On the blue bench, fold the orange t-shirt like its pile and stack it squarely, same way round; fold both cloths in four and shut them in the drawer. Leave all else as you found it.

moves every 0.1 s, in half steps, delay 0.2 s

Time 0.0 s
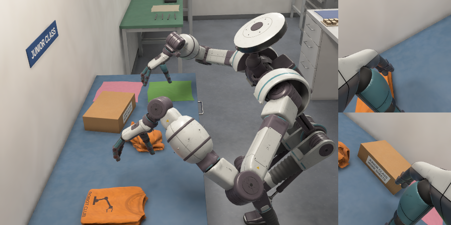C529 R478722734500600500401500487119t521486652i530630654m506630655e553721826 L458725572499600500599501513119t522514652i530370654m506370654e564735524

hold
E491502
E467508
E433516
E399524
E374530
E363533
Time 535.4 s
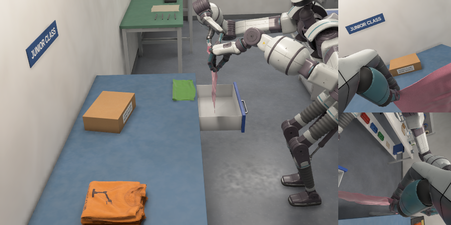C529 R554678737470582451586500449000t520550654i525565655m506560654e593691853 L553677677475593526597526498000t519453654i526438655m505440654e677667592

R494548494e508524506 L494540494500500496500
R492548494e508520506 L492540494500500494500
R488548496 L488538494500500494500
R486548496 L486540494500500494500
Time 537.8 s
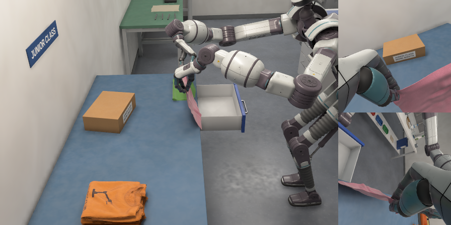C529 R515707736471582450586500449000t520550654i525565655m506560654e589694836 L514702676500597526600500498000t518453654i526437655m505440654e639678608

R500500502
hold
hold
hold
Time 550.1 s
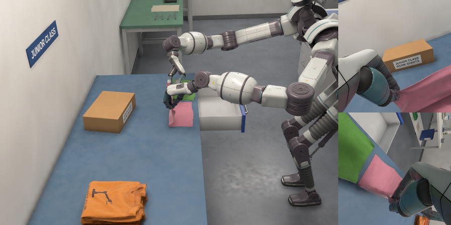C529 R494733743450570449584525452000t521550654i525565655m506560654e591701837 L495728682478594525597523502000t518453654i526438654m505440654e634689613

R464512500502500490500 L460512498500500484500
R466516500502500492500 L462516498500500486500
R470520500502502492500 L468520498500500490500
R474516502502502494500 L474518498500500492500e472496524
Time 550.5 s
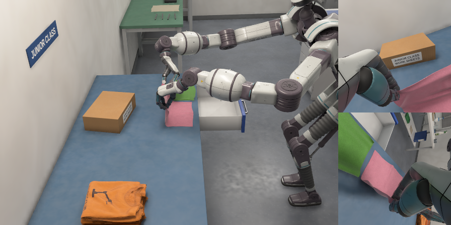C529 R488735743455573448586519452000t521550654i525565655m506560654e588696827 L487729682488596526599512502000t519453654i526438654m505440654e626688619

R482514502 L482514498498500494500
R488508500502502498500 L488508498
R494506502 L496506500
L500504498500498500500
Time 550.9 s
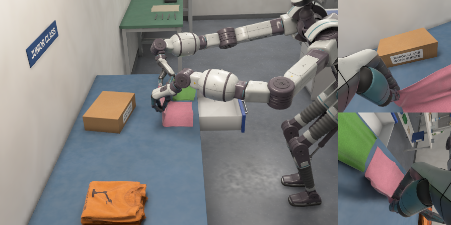C529 R483739743458575449586515452000t521550654i525565655m506560654e586689813 L482733682494596526600506501000t519453654i526438654m505440654e619688625

hold
L500500498
hold
hold
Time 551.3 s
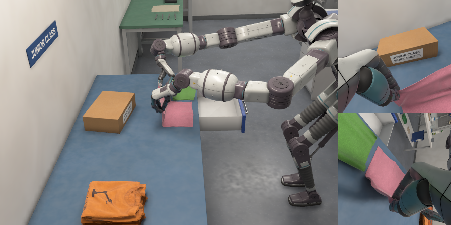C529 R483739743458575449586515452000t521550654i525565655m506560654e586688812 L482734682494596526600506502000t519453654i526438654m505440654e619688625

hold
R506500502500500502500 L508502498500500502500
R516500502500500504500 L518502498498500506500
R528502504500500508500 L528500500498500510500
R536502506500500510500 L534498502500500512500
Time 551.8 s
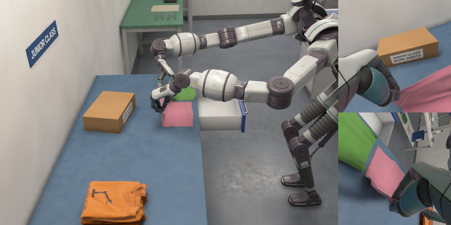C529 R483739743458575450586516452000t521550654i525565655m506560654e586689814 L483734682494596526600506502000t519453654i526438654m505440654e619688625

R540504506498500510500e517548578 L540500500500500514500
R538506504498500510500e519540570 L540504500500500516500
R538510502498498510500e523538562 L540508500500500518500
R538514502498498512500 L540512500500500518500
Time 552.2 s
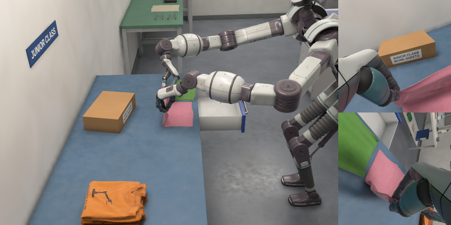C529 R490739744452572450584523451000t521550654i525565655m506560654e590701832 L490734682484595525599516502000t519453654i526438654m505440654e629690617

R538518504498500512500 L538514500500502518500
R536520504498500514500 L536518502500502520500
R534520502498500514500 L536520502500500518500
R534522502500498514500 L536520500500500518500
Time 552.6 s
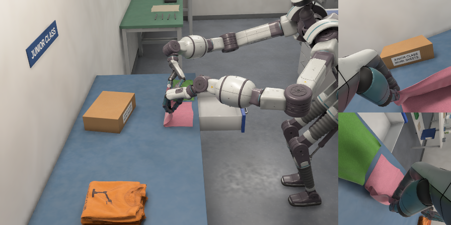C529 R496742744446568450582529451000t520550654i525566655m506560654e594707840 L496736682473593525596527502000t519453654i526438654m505440654e636692612

R532522502500498514500 L532518500500500516500
R526518504500500512500 L528518500500502514500
R520516504498500508500 L520512502500502510500
R514510502498500506500 L514510500500500506500e516504494
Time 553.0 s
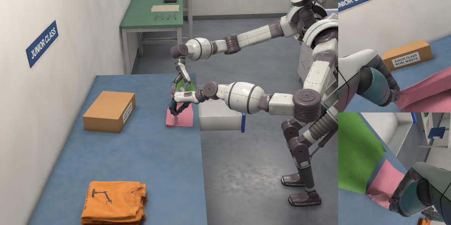C529 R503746744439561449579538452000t520550654i525566655m506560654e600715850 L503740683461588525592540502000t519453654i526438654m505440654e647697607

R508508500 L508506500500500504500e508498496
hold
hold
R502498502
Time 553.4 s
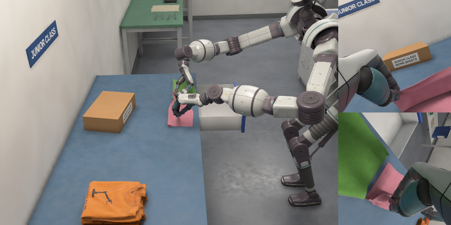C529 R505748744437558449577541451000t520550654i525566655m506560654e602717852 L505742683457587525590544501000t519453654i526438654m505440654e649698606

L500498500
R502500502
R504504502500500502500 L504504500500500502500
R508508502500500506500 L510510498500500504500
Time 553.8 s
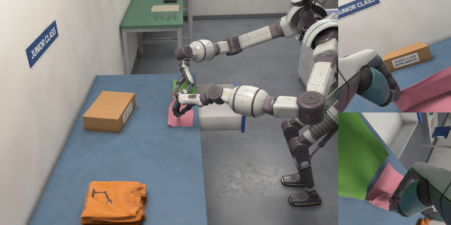C529 R506748744437558449577541451000t520550654i525566655m506560654e602717852 L506742683457587525590544501000t519453654i526438654m505440654e649698606

R514514502500500508500 L518516498500500508500
R520516502500500510500 L522520500500500512500
R522516502500500510500e516512526 L526524500500500512500
R522514502500500510500 L526524500498500512500
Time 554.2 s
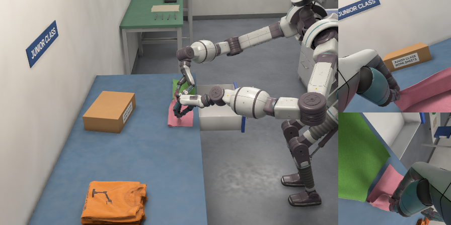C529 R507749744435556449576543451000t520550654i525566655m506560654e603719854 L507743683455585525588547501000t519453654i526438654m505440654e651700606

R522514504500500510500 L524522500500500512500
R524516504500500510500 L526522502500500512500
R526514502500500510500 L526522500500500510500
R526512502500500510500 L526522500498500510500
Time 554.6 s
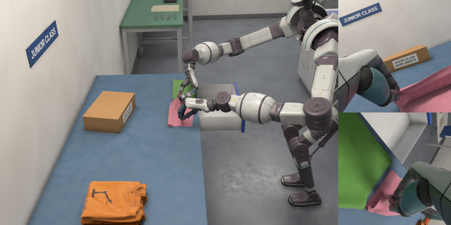C529 R511752744431552449573549451000t520550654i525566655m506560654e607722859 L512748683447581525584554501000t519453654i526438654m505440654e658706605

R526510502498500510500 L526520500500500510500
R526510504498500510500 L528520500500500508500
R524508504500500510500 L526516500500500508500
R522506502500500508500 L522514500498500508500e526518500
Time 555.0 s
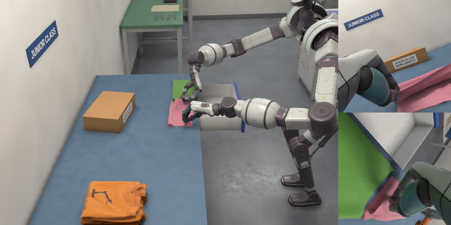C529 R517755744427546449568554451000t520550654i525566655m506560654e612726864 L518752683441577525580560501000t519453654i526438654m506440654e666713605

R518504502500500506500 L516512500498500506500
R512502502500500506500 L512508498500500504500
R506500502
hold
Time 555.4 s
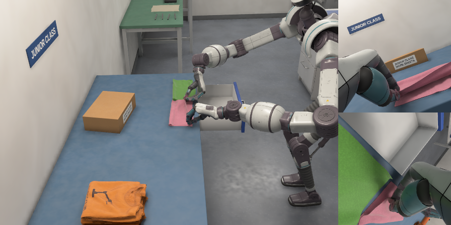C529 R521756744425542449565558451000t520550654i525566655m506560654e615728867 L522755683438574525577564501000t519453654i526438654m506441654e670716605

hold
hold
R500498500502498504500
R502498500504496508500 L502500500500500502500
R502496502508492514500 L504500500500500504500
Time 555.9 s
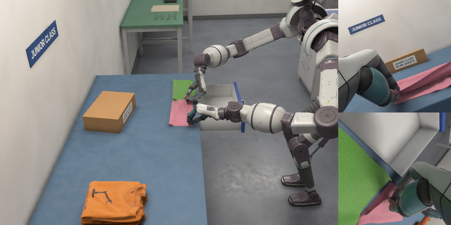C529 R522756745425541449565559452000t520550654i525566655m506560654e615728867 L522755683438574525577564501000t519453654i526438654m506441654e671717605

R502496502512490518500 L504502498498500504500
R504494502512490520500 L504502498498500504500
R504494502512490520500 L504502500500500504500
R502494502512490520500 L504502500500500504500
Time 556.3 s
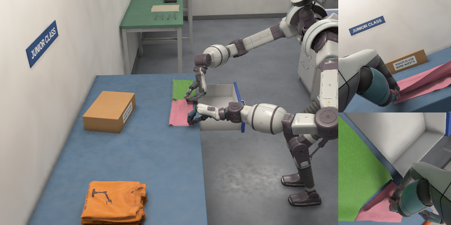C529 R522755744424537447562567458000t520550654i525566655m506560654e615727868 L523755683436573525575566501000t519453654i526438654m506441654e672718605

R502494502512490522500 L502500500500500506500
R504496502512490522500 L502500500
R504496502514492522500 L504502500500500504500
R504494502514494522500 L504500498500500506500
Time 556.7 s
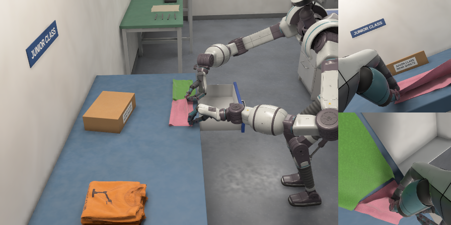C529 R522754744423531444554578469000t520550654i525566655m506560654e615725870 L523755683434571525573568501000t519453654i526438654m506441654e674721606

R504494502512494520500
R504496500512494518500 L502500498500498504500
R502496502510496518500 L502500500500498504500
R502496502508496514500 L502502500500500504500
